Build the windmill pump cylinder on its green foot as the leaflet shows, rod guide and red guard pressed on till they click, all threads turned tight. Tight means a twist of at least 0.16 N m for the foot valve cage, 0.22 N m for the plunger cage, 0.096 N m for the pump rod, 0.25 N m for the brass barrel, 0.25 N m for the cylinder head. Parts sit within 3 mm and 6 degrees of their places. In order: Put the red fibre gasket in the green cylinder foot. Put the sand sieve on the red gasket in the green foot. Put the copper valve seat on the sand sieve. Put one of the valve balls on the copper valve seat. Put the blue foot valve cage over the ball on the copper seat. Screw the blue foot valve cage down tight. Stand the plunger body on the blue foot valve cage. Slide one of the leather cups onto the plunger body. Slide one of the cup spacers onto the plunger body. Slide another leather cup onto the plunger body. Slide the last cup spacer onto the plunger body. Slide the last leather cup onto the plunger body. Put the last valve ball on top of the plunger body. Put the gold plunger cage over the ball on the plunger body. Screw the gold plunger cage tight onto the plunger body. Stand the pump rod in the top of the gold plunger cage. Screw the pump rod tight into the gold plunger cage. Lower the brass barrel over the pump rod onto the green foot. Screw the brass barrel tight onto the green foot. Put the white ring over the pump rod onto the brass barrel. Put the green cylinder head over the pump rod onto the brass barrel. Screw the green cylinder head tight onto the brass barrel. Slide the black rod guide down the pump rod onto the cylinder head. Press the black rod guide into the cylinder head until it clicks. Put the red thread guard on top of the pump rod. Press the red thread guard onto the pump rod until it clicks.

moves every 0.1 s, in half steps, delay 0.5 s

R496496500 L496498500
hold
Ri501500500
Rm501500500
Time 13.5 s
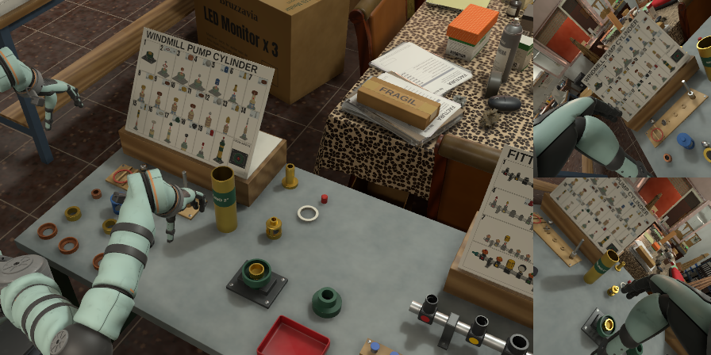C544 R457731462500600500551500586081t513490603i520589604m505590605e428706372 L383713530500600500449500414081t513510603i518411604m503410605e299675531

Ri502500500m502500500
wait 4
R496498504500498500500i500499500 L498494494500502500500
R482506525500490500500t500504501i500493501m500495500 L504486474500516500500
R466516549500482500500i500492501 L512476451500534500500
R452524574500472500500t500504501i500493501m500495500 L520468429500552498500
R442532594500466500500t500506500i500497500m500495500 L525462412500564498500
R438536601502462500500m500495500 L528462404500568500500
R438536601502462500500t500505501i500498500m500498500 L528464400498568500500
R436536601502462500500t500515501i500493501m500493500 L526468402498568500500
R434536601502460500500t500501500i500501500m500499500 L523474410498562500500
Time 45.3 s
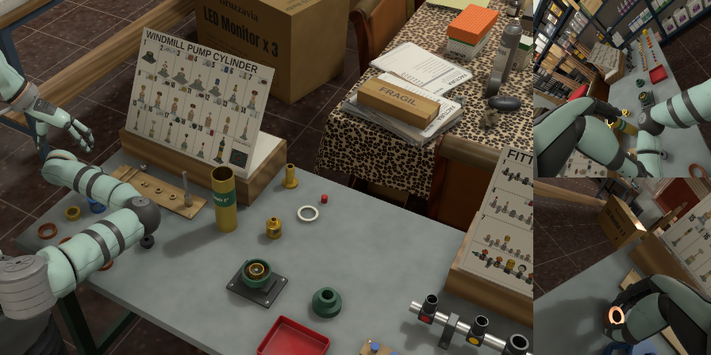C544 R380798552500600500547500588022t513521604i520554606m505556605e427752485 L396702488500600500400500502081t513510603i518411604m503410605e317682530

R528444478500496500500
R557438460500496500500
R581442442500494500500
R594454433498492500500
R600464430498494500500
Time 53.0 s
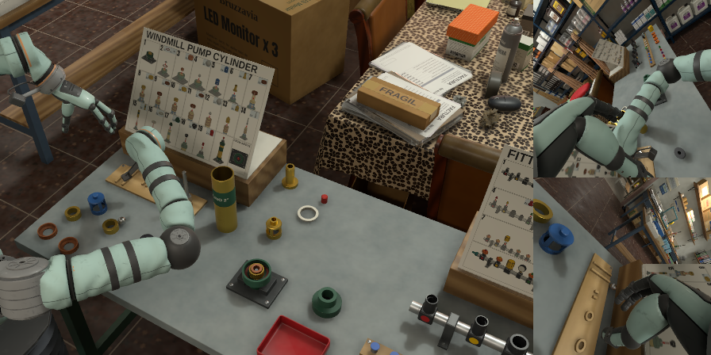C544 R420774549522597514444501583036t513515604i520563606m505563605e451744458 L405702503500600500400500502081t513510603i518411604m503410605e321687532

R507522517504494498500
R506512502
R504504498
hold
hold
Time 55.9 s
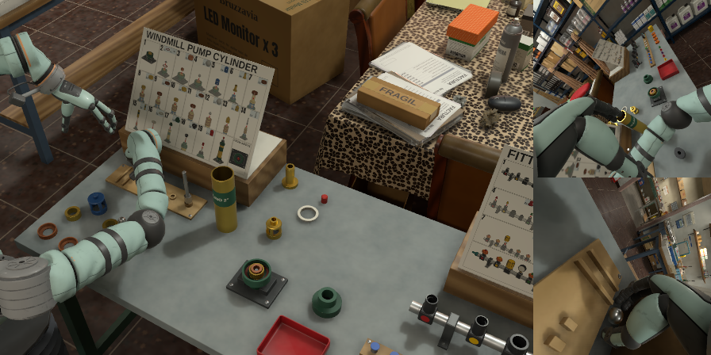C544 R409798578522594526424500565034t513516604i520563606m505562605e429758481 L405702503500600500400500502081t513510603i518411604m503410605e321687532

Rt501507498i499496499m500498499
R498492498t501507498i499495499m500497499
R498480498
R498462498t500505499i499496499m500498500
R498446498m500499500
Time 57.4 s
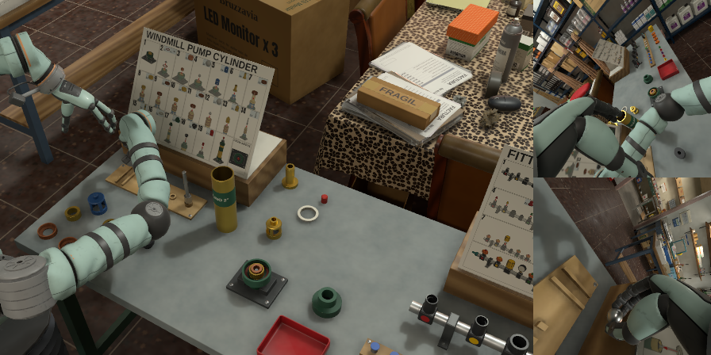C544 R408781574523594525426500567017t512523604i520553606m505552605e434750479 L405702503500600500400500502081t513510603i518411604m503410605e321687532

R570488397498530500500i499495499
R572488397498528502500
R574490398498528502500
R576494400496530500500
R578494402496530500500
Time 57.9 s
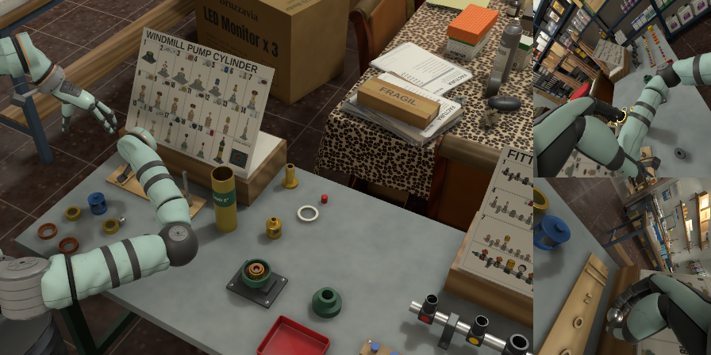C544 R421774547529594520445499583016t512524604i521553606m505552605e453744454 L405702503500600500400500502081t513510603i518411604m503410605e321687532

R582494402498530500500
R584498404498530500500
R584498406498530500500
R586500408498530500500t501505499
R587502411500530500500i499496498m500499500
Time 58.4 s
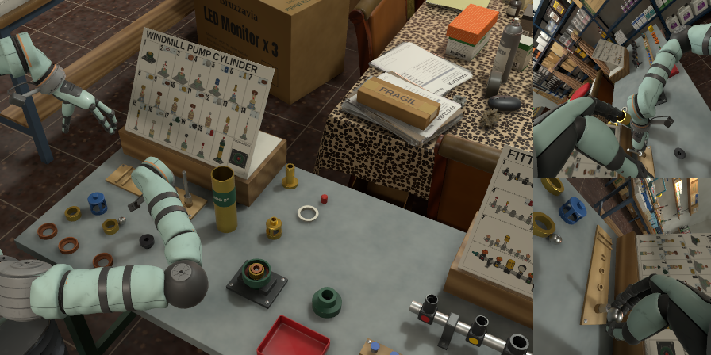C544 R442772518533594511470499595016t512524604i521553606m505552605e459734423 L406702503500600500400500502081t513510603i518411604m503410605e321687532

R591504415500528498500
R597508421498528498500t501505499
R587512441498526500500i499496499
R567514469498520500500t501506499
R543512489498512498500m500498499
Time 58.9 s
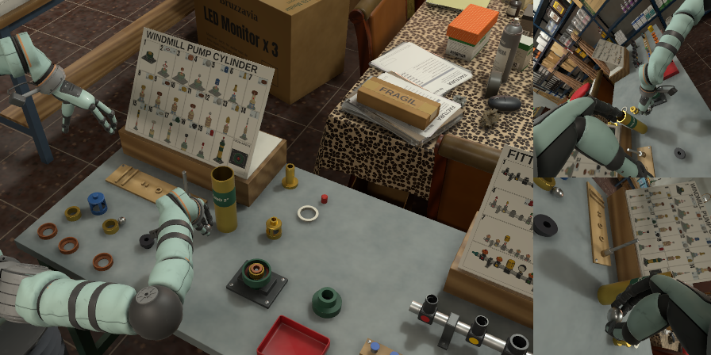C544 R466772492534594501498500600016t512524604i521553606m505552605e450716396 L405702503500600500400500502081t513510603i518411604m503410605e320687533

R518506497500506498500t501507499i499495499
R502504500t501506499
R496512500t501505499i499496499m500499500
R496514500
hold
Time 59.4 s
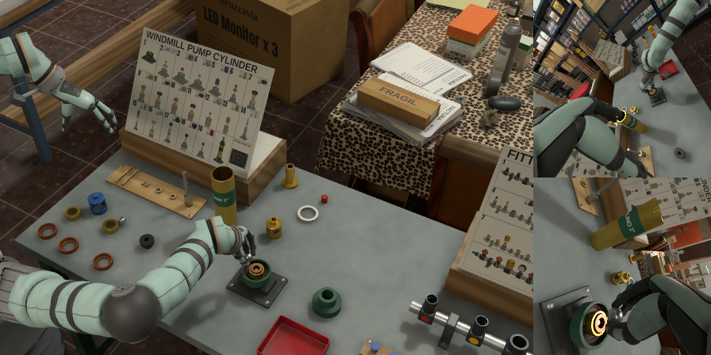C544 R490776474533594493522500597017t512524604i520553605m505552605e444708391 L405702503500600500400500502081t513510603i518411604m503410605e321687533

hold
R496496500
hold
R496496500
R496500502
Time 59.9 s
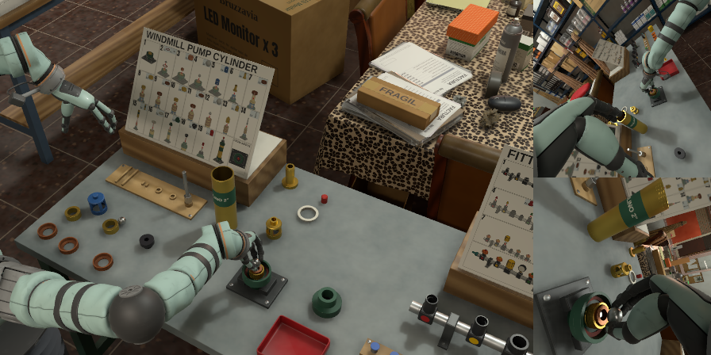C544 R493780473533594492525500597017t513524604i520553606m505552605e446710392 L405702503500600500400500502081t513510603i518411604m503410605e320687533

R496504502
R496506500
R496506500
R498504500
R498502500
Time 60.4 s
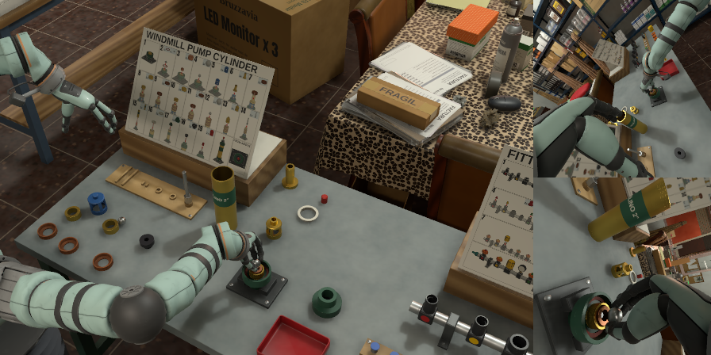C544 R493780474533594492525500597017t513524604i520553606m505552605e446710392 L405702503500600500400500502081t513510603i518411604m503410605e320687533

hold
hold
hold
hold
R496496500
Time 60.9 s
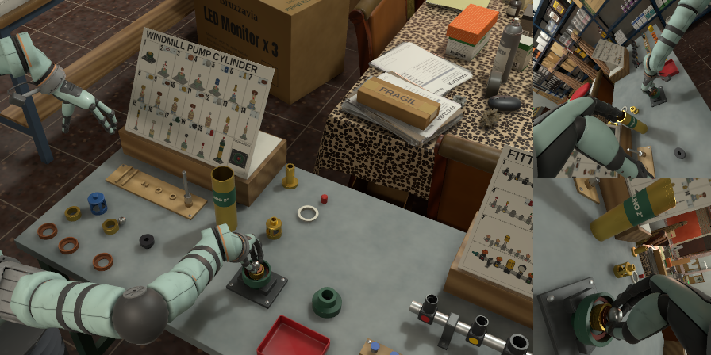C544 R493782474533594492525500597017t513524604i520553606m505552605e447711392 L405702503500600500400500502081t513510603i518411604m503410605e320687533

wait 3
Rt500502500i500498500m500499500
R496494500t499500500i500499500m500499500
Rt500499500i500501500m500501500
Rt500499500i500502500m500502500
Rt500498500i500503500m500503500
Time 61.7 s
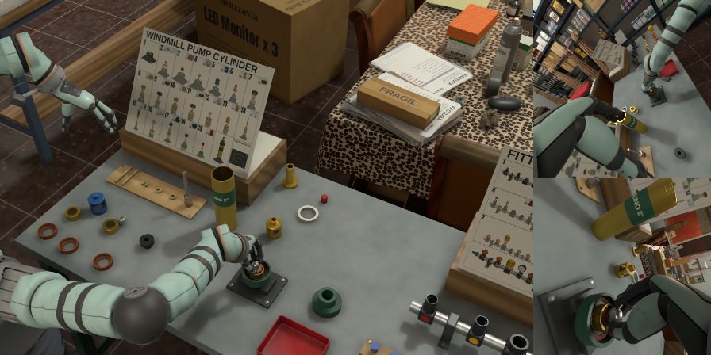C544 R492783474533594492525500597017t513524604i520553606m505552605e447712393 L405702503500600500400500502081t513510603i518411604m503410605e320687533

Rt500497500i500503500m500504500
Rt501495500i500506500m500507500
Rt501497500
hold
hold
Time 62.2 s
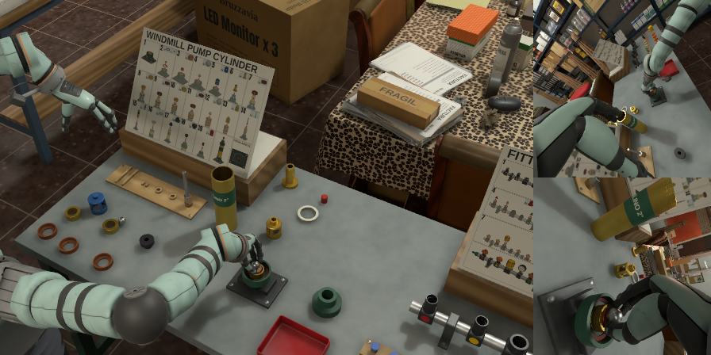C544 R492782474533594492525500597019t512522605i520554606m505553606e447712393 L405702503500600500400500502081t513510603i518411604m503410605e320687533

hold
hold
R498490500
R496480500
R496464498
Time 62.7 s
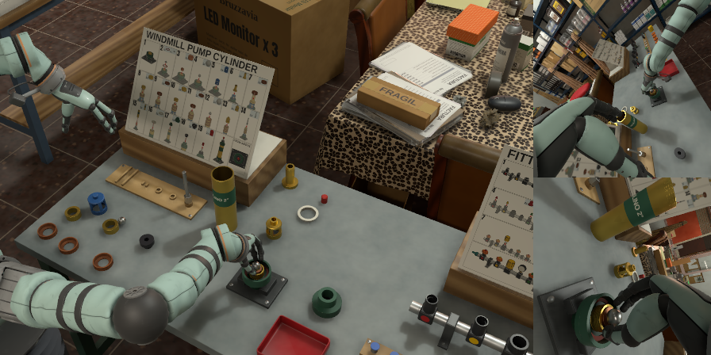C544 R492782474533594492525500597031t513518605i520561606m505561606e447711393 L405702503500600500400500502081t513510603i518411604m503410605e320687533

R498448498
R498440500
R496440500
R496456498
R496478500
R498492500
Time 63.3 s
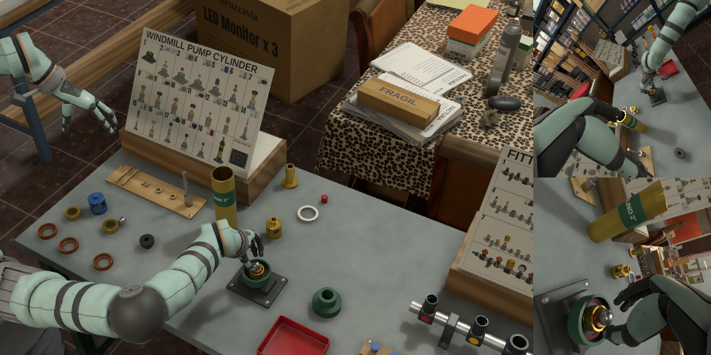C544 R492777474533594492525500597031t513518605i520561606m505561606e446710392 L405702503500600500400500502081t513510603i518411604m503410605e320687533

hold
hold
B500498501
B499494503
B497487505
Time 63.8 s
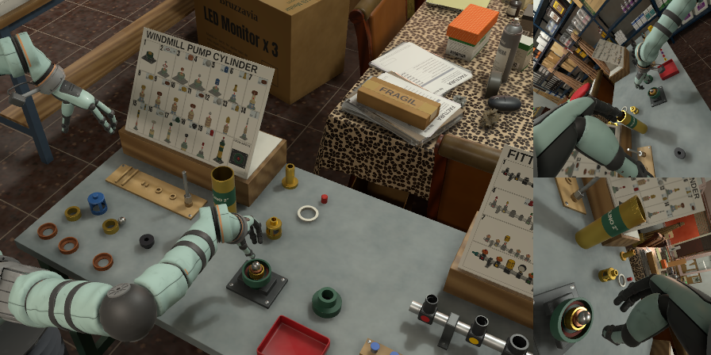C544 R492767474533594492525500597031t513518605i520561606m505561606e443706390 L405702503500600500400500502081t513510603i518411604m503410605e321687533

B496479508
B495472512
B494466514
B493461517
B492455519
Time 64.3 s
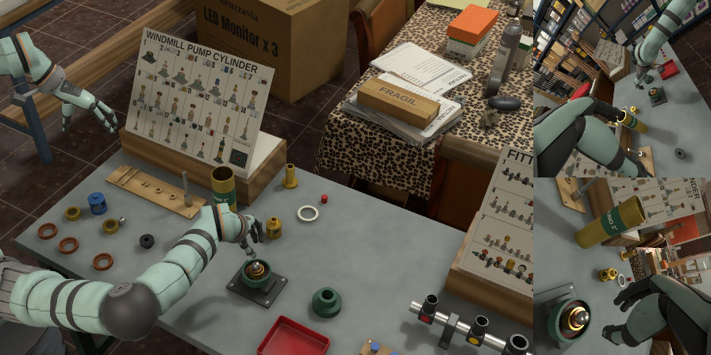C544 R493766474533594492524500597031t513518605i520561606m505561606e444706390 L406702503500600500400500501081t513510603i518411604m503410605e321687532

B491449521
B491444523
B490440525
B489437527
B489435528
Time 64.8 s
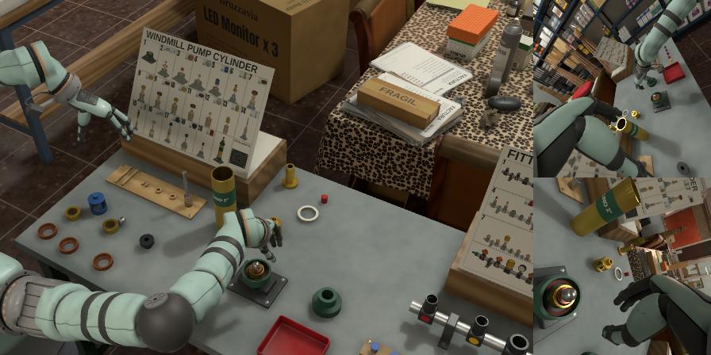C544 R505767471534594494519500598031t513518605i520561606m505561606e459706385 L417702494500600500400500496081t513510603i518411604m503410605e329687521

B489433528
B489431528
B489431529
B489431529
B489432528
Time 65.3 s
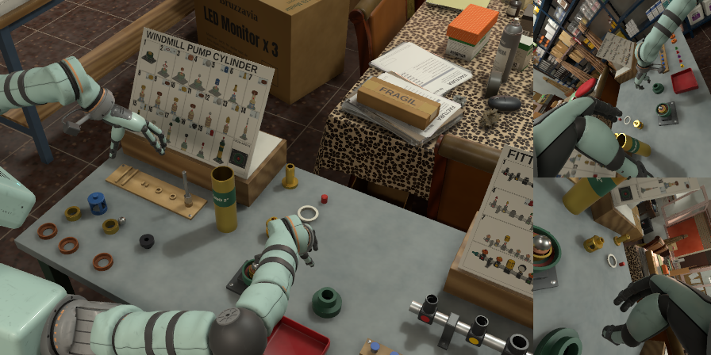C544 R527767468534594497510500600031t513518605i520561606m505561606e488706378 L437702482500600500401500486081t513510603i518411604m503410605e346687501

B489434528
B489436527
B490439525
B490443524
B491448522
